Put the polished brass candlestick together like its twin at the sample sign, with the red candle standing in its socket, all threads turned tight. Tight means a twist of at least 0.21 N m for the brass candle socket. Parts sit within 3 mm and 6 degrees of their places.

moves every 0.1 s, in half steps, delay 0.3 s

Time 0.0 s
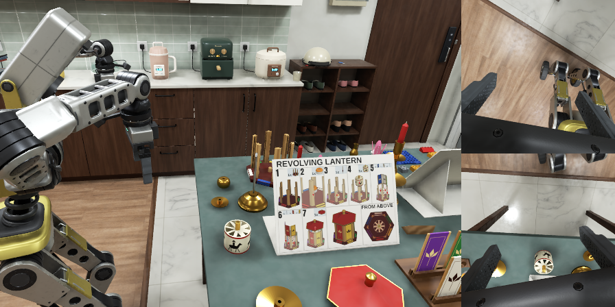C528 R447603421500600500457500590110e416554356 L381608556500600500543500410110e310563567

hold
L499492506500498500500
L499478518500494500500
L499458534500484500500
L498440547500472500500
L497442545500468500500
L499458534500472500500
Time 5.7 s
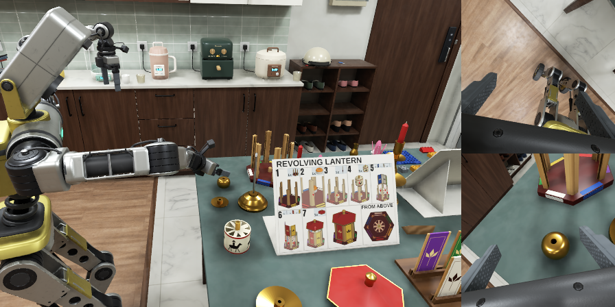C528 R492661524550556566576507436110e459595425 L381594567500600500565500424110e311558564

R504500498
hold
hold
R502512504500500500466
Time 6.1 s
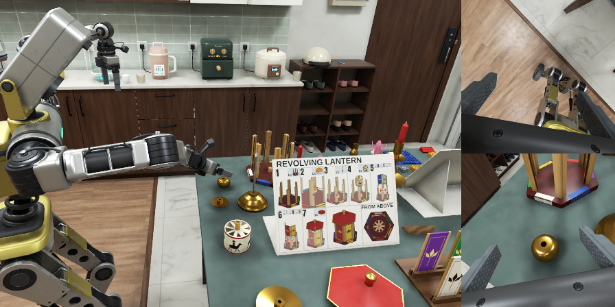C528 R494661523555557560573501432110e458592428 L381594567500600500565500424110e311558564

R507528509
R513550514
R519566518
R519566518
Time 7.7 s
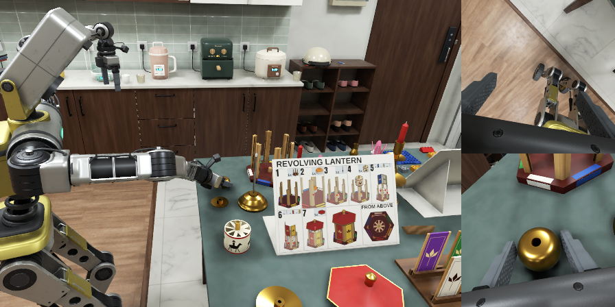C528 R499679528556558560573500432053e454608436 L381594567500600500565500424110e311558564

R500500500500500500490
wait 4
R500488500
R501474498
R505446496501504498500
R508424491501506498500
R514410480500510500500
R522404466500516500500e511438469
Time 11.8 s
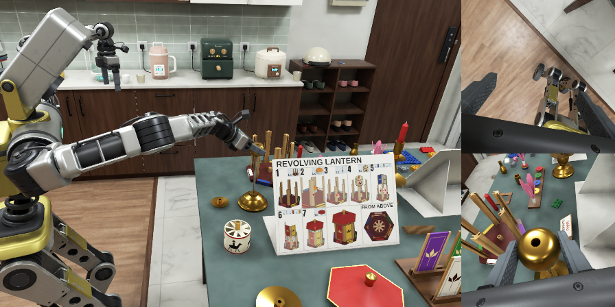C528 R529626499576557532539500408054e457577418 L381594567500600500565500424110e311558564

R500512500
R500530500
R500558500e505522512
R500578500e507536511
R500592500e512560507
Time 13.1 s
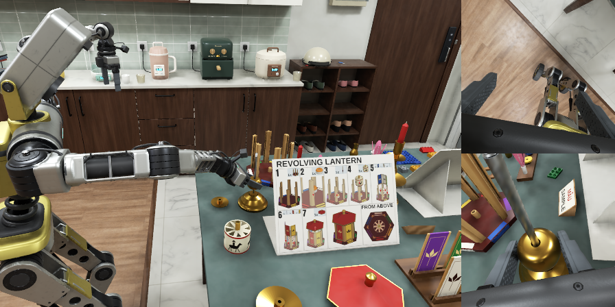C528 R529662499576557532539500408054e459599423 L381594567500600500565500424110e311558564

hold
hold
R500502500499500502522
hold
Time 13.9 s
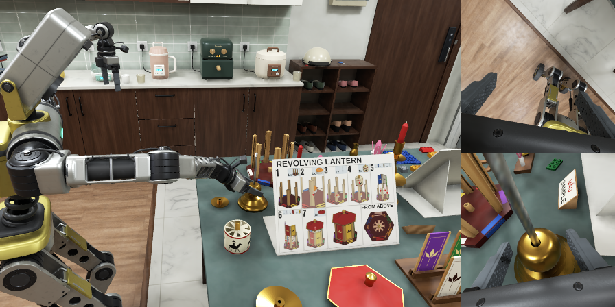C528 R529667499575557532539500408076e459602424 L381594567500600500565500424110e311558564

R495494497
R485488494500502500500
R470472485500504500500
R454460475500508500500
R452450463500514500500
R458450450500522500500
R477454429500534500500e500462468
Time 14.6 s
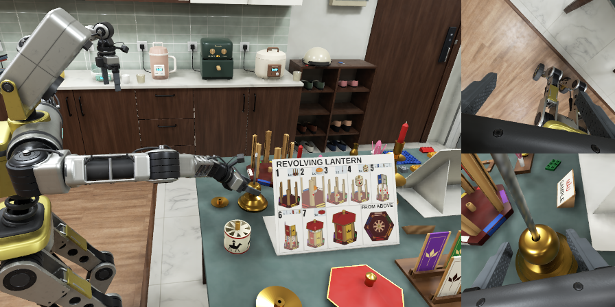C528 R526664497576558531537500407076e460599421 L381594567500600500565500424110e311558564

R494462408500546500500e498464471
R509468389500552500500
R516470377500554500500
R521470373499554502500
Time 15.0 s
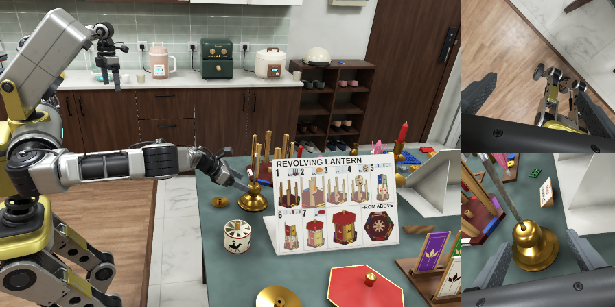C528 R517654487580557518522500402076e460591413 L380594567500600500565500424110e311558564

R523468377497550501500
R524466380498546499500
R523466381500542500500e492484454
R523466381500540500500e490480454
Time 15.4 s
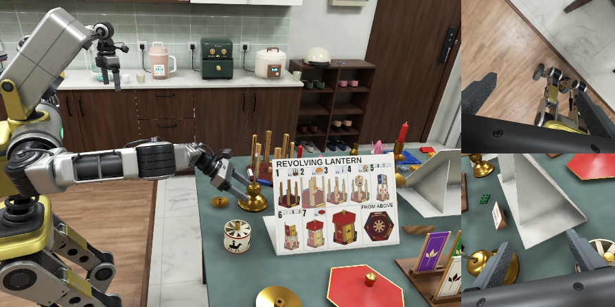C528 R520647462581557487484501401076e460587404 L381594567500600500565500424110e311558564

R523472381500536500500
R525482382500534500500
R527494383500532500500
R526510385498530499500
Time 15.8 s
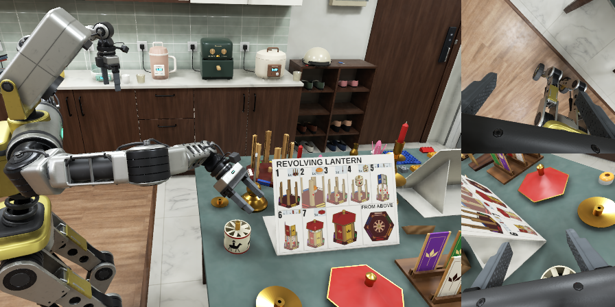C528 R525640436573557463454500411076e458583394 L381594567500600500565500424110e311558564

R525528390498528499500
R525546399500526500500
R522562411500524500500
R515574430500522500500
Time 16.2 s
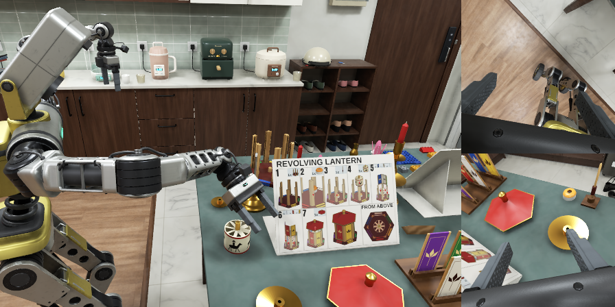C528 R530638411562557446434501425076e456585384 L380594567500600500565500424110e311558564

R509576452500520500500
R506562474500514500500
R503542488500510500500
R499520497
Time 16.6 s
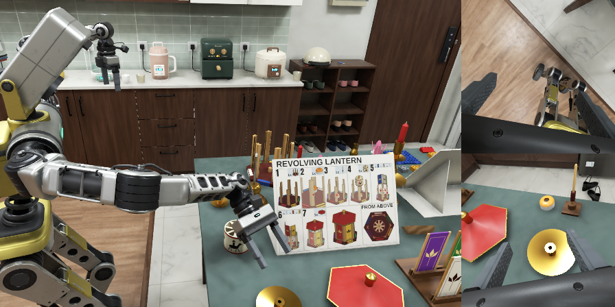C528 R534651391551557436421500438076e456592382 L381594567500600500565500424110e311558564

hold
hold
hold
R502512497500500500470
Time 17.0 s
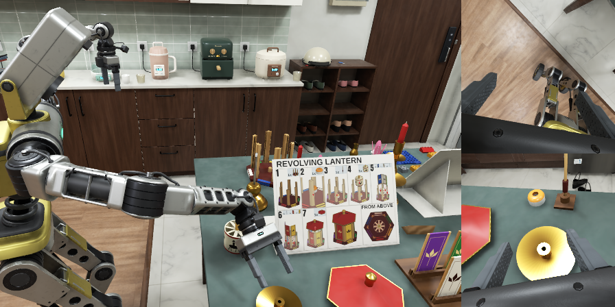C528 R535661388545558432417500445076e458598386 L381594567500600500565500424110e311558564

R507528492
R511548485
R513564482
R512564479
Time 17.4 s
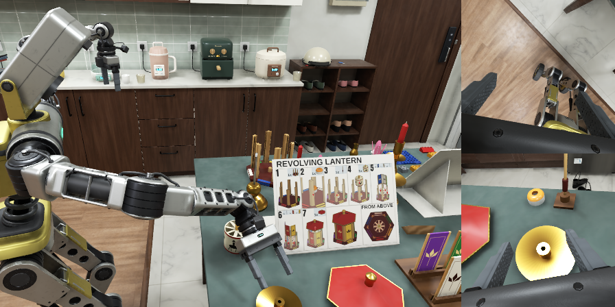C528 R535662387545557432417500445058e458599386 L380594567500600500565500424110e311558564

R512554484
R508536491
R505520496
hold
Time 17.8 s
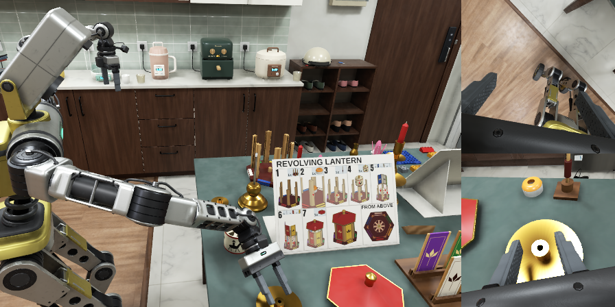C528 R538675383545557432417500445046e458606390 L381594567500600500565500424110e311558564

R500502500
hold
hold
R498500499500500500460
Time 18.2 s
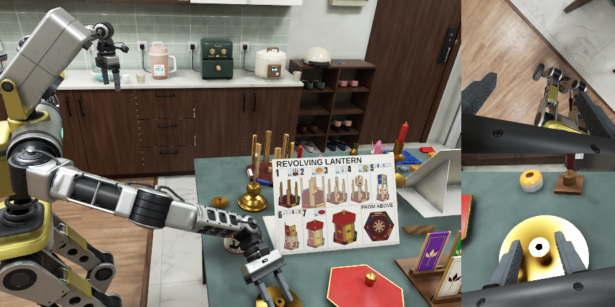C528 R539679382545558432417500445046e458610392 L381594567500600500565500424110e311558564

R500500500500500500460
R500500500498500499460
R500500500
hold
R500500500500500500490
R500500500500500500490
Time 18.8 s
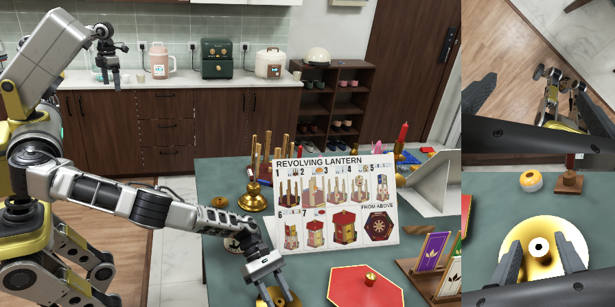C528 R539679382546557432417500445046e458610392 L381594567500600500565500424110e311558564

R500500500500500500490
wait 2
R500486500
R500470500500498500500
R499446506500494500500
R496428519500486500500
R487424541500476500500
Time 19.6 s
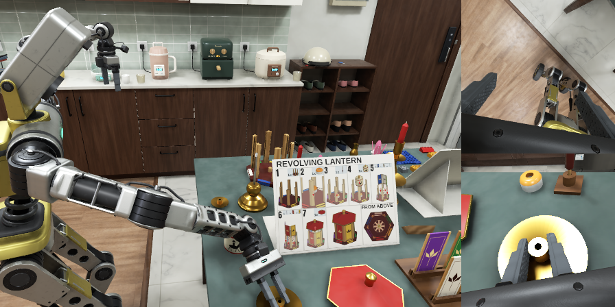C528 R538678382546557432417500445025e458610391 L381594567500600500565500424110e311558564

R479428564500464500500e485444454 Le498500499
R472432588500456500500
R466434601500450500500
R464434609500450500500
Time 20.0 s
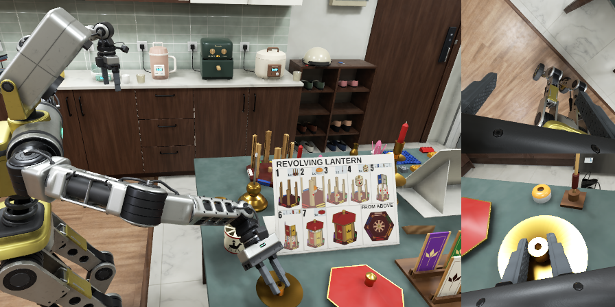C528 R537665387552557437423500436025e457601383 L381594567500600500565500424110e311558564

R463434611500450500500
R462434612500452500500e492468493
R463434611500454500500e495466501
R462432612500456500500e498466511
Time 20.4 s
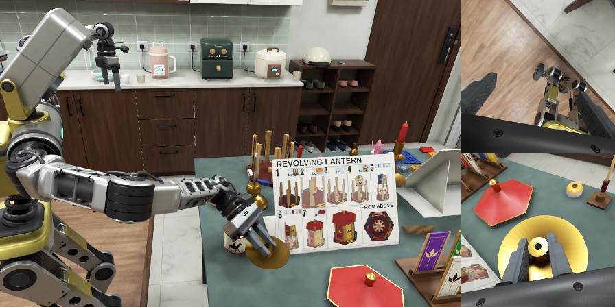C528 R530651407571557459450500414025e453591375 L381594567500600500565500424110e311558564

R463434611500458500500e502470517
R464434613500458500500e503468523
R462436612500460500500e505468531
R463438615500462500500e507470536
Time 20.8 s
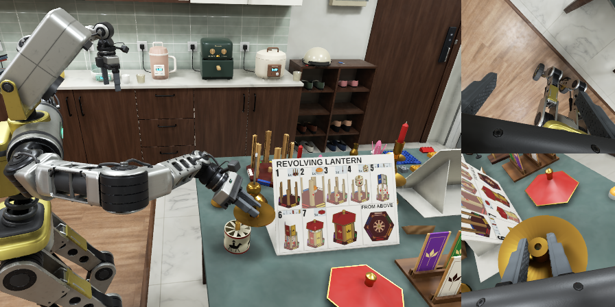C528 R522637431581557485482500402025e452585375 L381594567500600500565500424110e311558564

R465446616500464500500e509472544
R469454612500466500500e507474551
R475462601501470498500e507480551
R484476574501480498500e506488538
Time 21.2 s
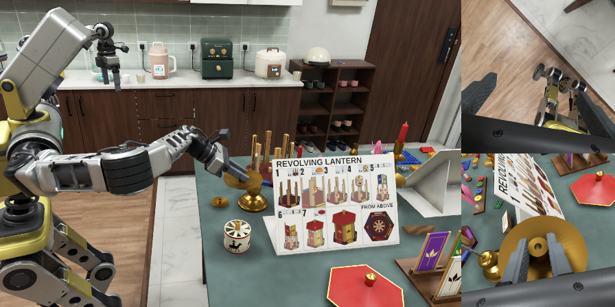C528 R515623455581558509512500401025e453578381 L381594567500600500565500424110e311558564

R494488545500488500500
R500496521
hold
hold
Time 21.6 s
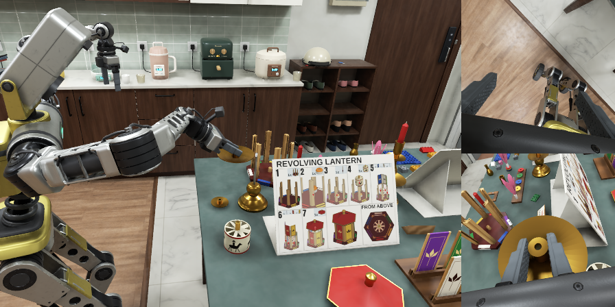C528 R509615476578557526532500405025e455573391 L381594567500600500565500424110e311558564

hold
hold
R505498512501496498500
R513500529501494498500
R529506549500490500500
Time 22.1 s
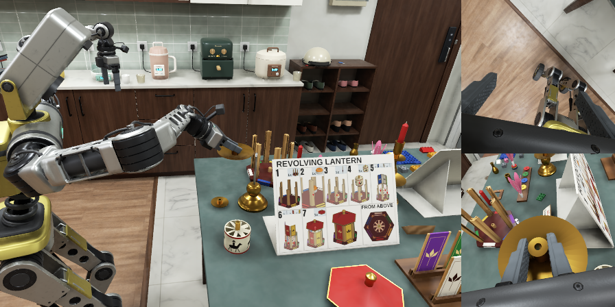C528 R509615479577558528534500406025e455573393 L381594567500600500565500424110e311558564

R543512565500488500500
R555516565500488500500
R556520554501490498500
R551518539501494498500
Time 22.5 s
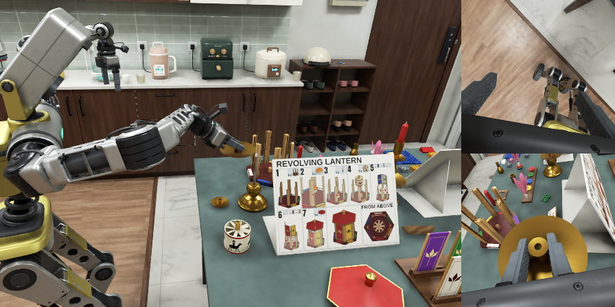C528 R513615485576557531538500408025e456574397 L381594567500600500565500424110e311558564

R541516529501496498500
R528514519
R517514510500498500500
R508514502
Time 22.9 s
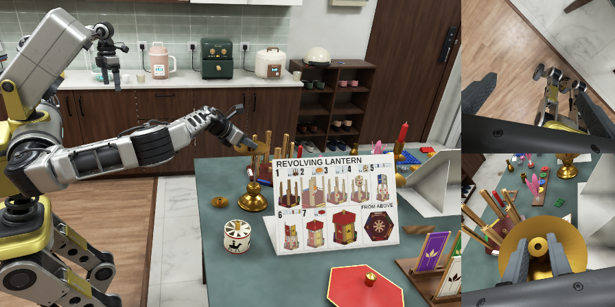C528 R524620496573557537545500411025e458579409 L381594567500600500565500424110e311558564

R503514499e501502503
R499514497e500500500
R497508501
hold
